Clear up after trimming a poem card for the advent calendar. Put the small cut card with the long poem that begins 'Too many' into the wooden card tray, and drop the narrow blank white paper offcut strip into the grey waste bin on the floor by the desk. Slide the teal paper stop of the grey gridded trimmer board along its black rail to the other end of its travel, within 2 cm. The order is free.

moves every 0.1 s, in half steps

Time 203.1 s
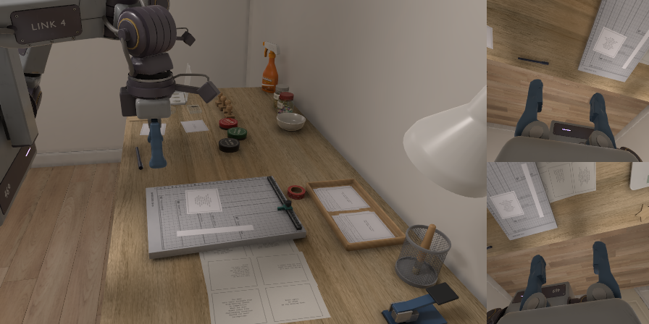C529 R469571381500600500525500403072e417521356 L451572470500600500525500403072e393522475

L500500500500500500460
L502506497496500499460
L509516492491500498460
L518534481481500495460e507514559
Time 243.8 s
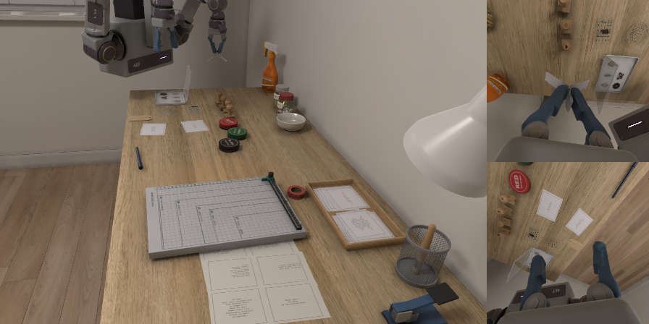C529 R439571565500600500449500414072e385520580 L476588640500600500400500496001e459524693

B463547494
B465545495
B467543495
B469540495
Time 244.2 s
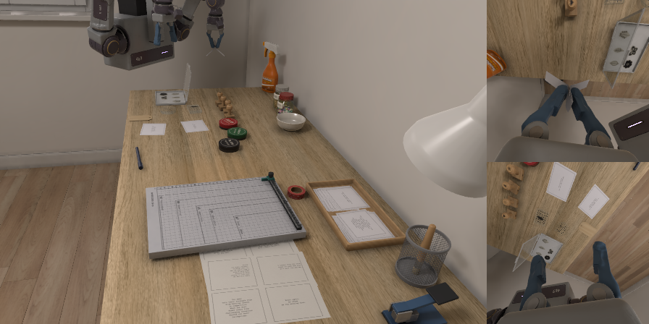C529 R434571589500600500448500415072e380520606 L473588663500600500400500498001e456524717

B471537495
B473534496
B475532497
B478529497
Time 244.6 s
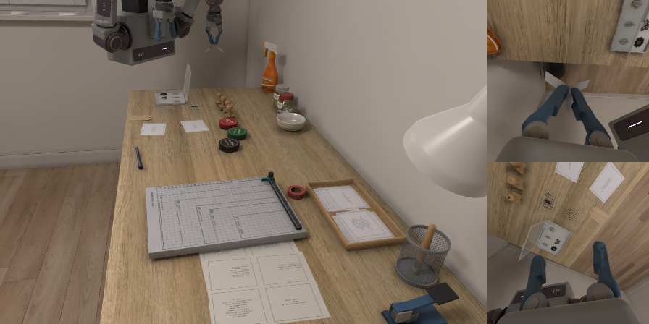C529 R431571607500600500447500415072e377520625 L470588681500600500400500499001e454524736

B480526497
B482523497
B485519497
B488516498
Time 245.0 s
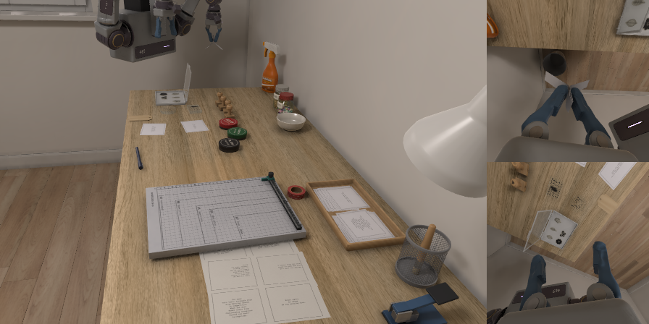C529 R429571619500600500446500416072e375520638 L469588692500600500400500500001e453524748

B490513499
B492509499
B495506499
hold
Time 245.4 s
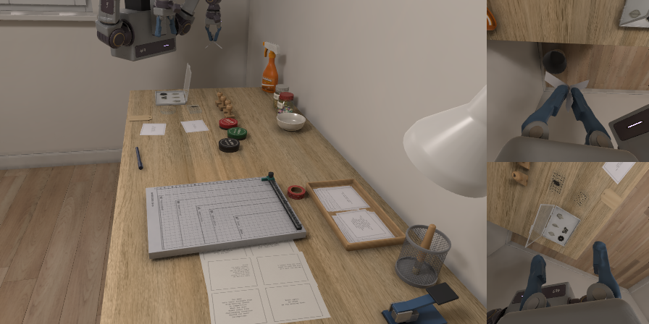C529 R428571623500600500446500416072e374520644 L468588697500600500400500500001e453524753

hold
hold
hold
hold
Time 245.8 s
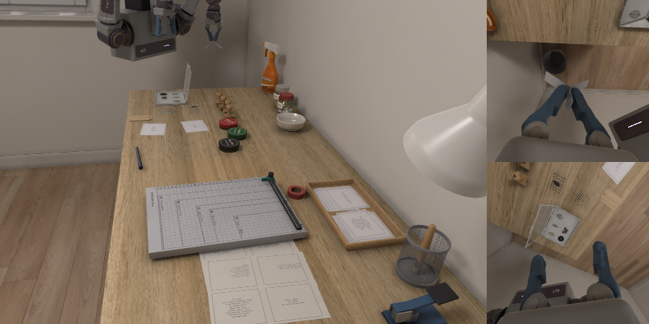C529 R428571623500600500446500416072e374520644 L468588696500600500400500500001e453524753

hold
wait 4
L502516507
L504534514
L509562525
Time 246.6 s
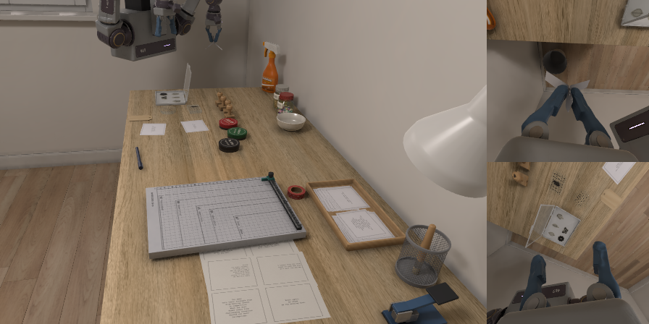C529 R428571623500600500446500416072e374520644 L469591697500600500400500500001e454525754

L511586534
L513606541
L514616547
L514620550
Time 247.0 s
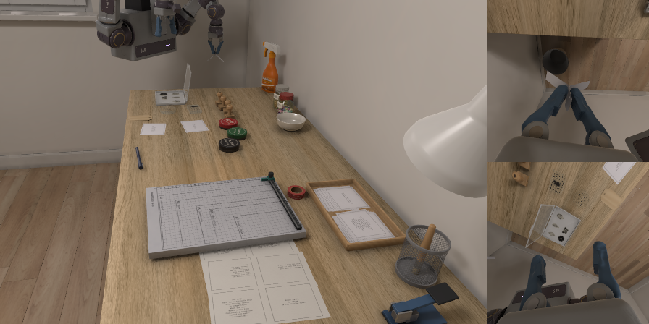C529 R428570623500600500446500416072e374520644 L471607703500600500400500500001e463530758

L514622550
L514624550e554558512
L515624548e553564507
L515624548
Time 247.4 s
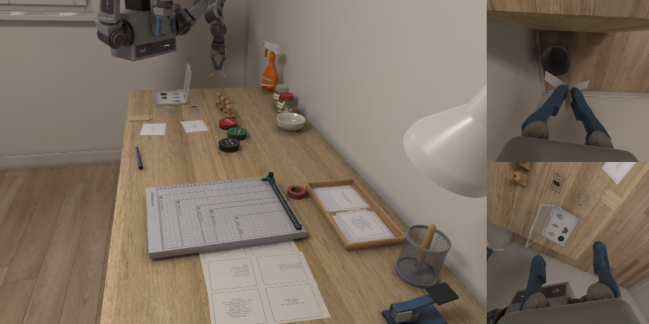C529 R428571623500600500446500416072e374520644 L473628712500600500400500500001e472540760

L517624546
L517626546
L518626545
L518626545
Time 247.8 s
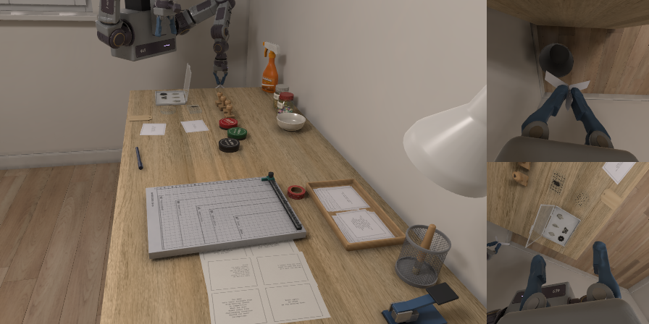C529 R428570623500600500446500416072e374520644 L476650719499600500400499500001e479552759

L518626542
L519626541e530592501
L520626539
L520628539
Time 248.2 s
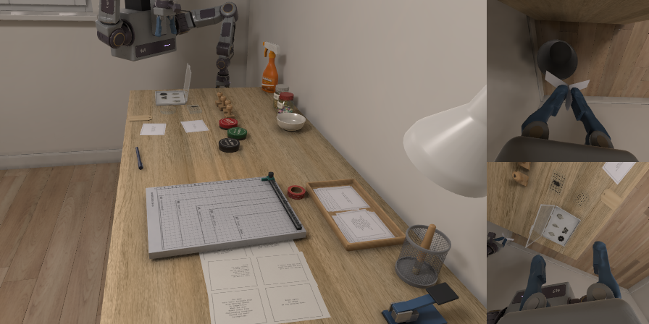C529 R428570623500600500446500416072e374520644 L479671726499600500400499500001e485567759

L521628537
L520628536
L520628536
L521628535
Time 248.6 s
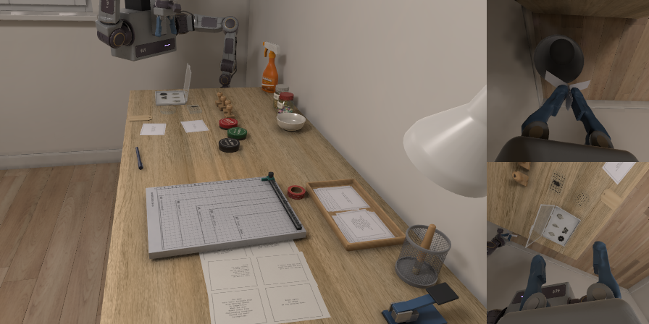C529 R428570623500600500446500416072e374520644 L482693732499600500400499500001e486583756

L521628535
L521628535e476610491
L521628535e467614494
L521622532
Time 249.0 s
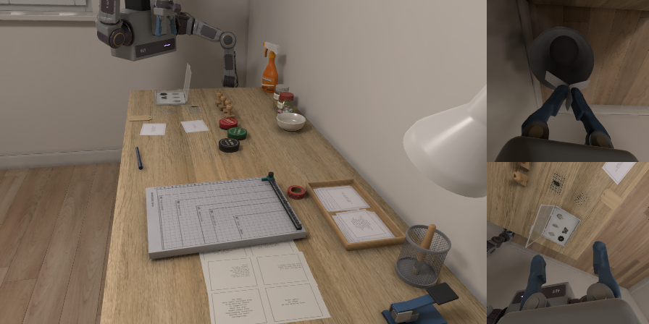C529 R428570623500600500446500416072e374520644 L485715738499600501400499500001e482602754

L519612528
L514588521
L509562515
L507534508
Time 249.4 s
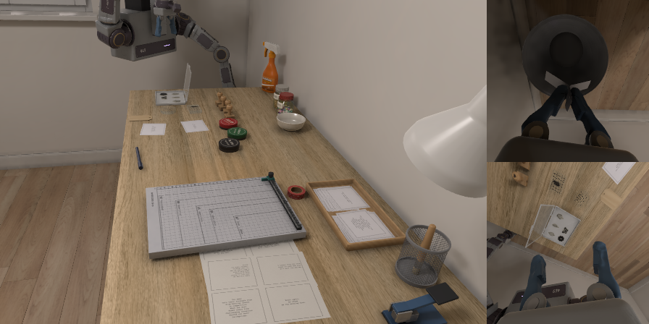C529 R428570623500600500446500416072e374520644 L487731743499600500400499500001e474618752

hold
hold
hold
hold
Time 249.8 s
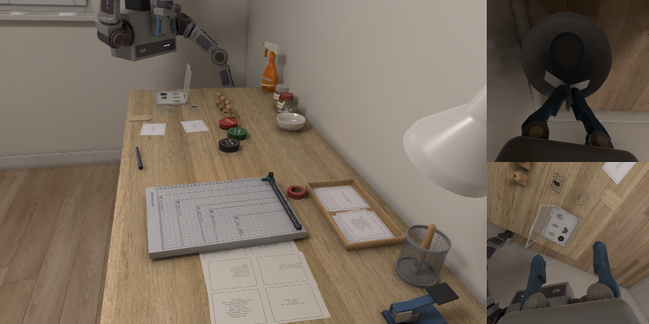C529 R428571623500600500446500416072e374520644 L488733743500600500400500500001e473620752

hold
L501500498500500500532
hold
L500500500
hold
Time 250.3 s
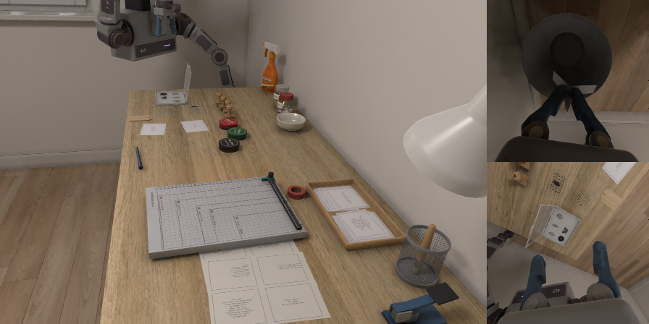C529 R428571623500600500446500416072e374520644 L488733743500600500400500500006e473620752

hold
hold
hold
hold
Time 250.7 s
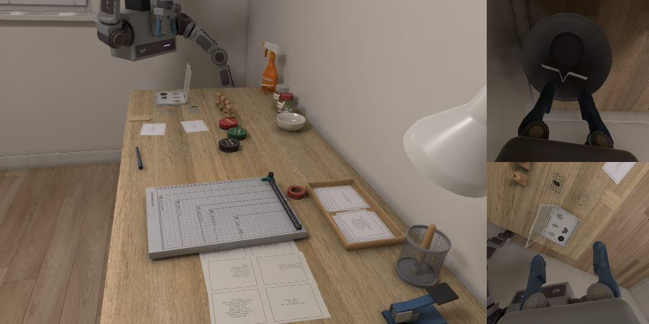C529 R428571623500600500446500416072e374520644 L488733743500600500400500500034e473620752

L500498500500500500538
L497490500
L493476502
L483456505
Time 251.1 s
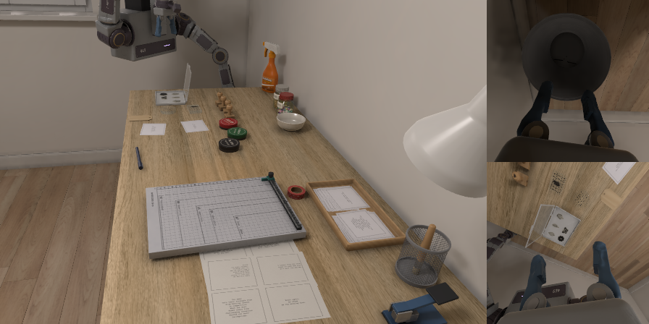C529 R428571623500600500446500416072e374520644 L488732743500600500400500500048e474618753

L478438505
L472426506
L472426506e534428532
L475438506
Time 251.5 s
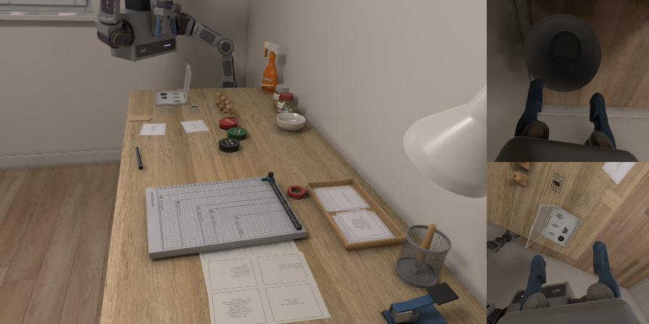C529 R428571623500600500446500416072e374520644 L484720744501600500400501500072e481606756

L482456503
L489476501
hold
hold
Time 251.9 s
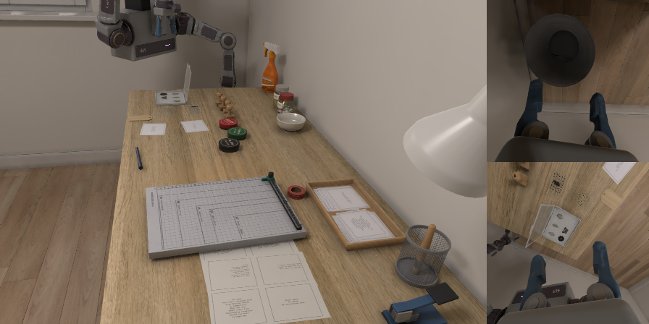C529 R428571623500600500446500416072e374520644 L481715745500600500400500500072e483601759

L500498500
hold
hold
hold
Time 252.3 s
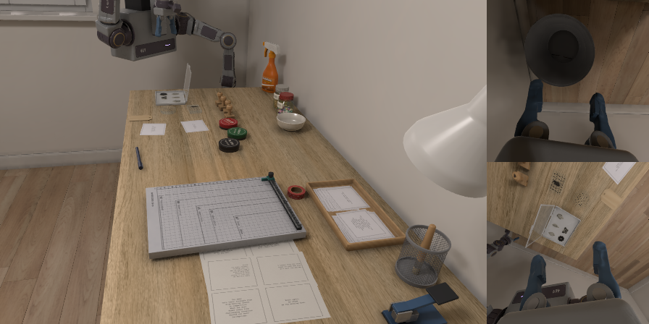C529 R428571623500600500446500416072e374520644 L481715745500600500400500500072e483600759

hold
hold
hold
hold
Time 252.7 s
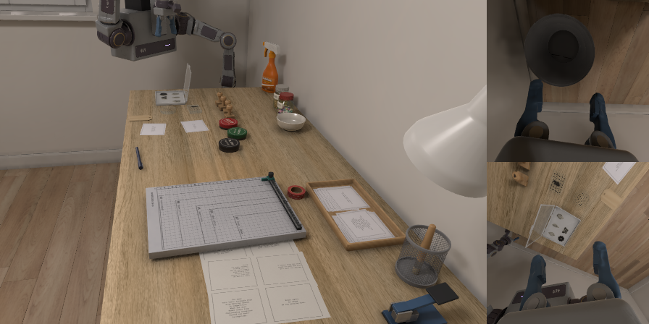C529 R428571623500600500446500416072e374520644 L481715745500600500400500500072e483600759

done
